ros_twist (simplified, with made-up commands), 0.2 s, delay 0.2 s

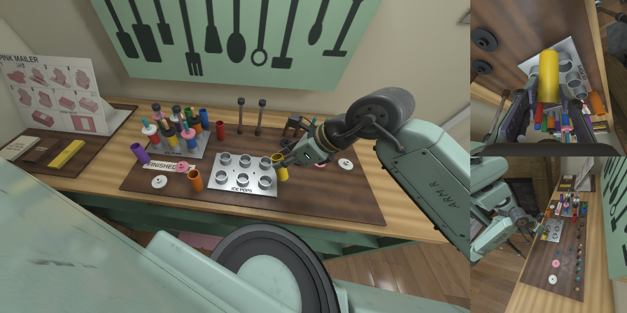R 531 29 143, 10 44 -89, -97 22 0, 34. Base. Head 26 52. Camera 224 33 514, 55 27 -79, 44 -90 0

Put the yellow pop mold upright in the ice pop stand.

twist: {linear: {x: -0.052, y: 0.087, z: 0.035}, angular: {x: 0.47, y: -0.02, z: 0.51}}
gripper: {position: 0.029}
cmd_vel: {linear: {x: 0.000, y: 0.000}, angular: {z: 0.00}}
head: {pan: 0.00, tilt: 0.00}
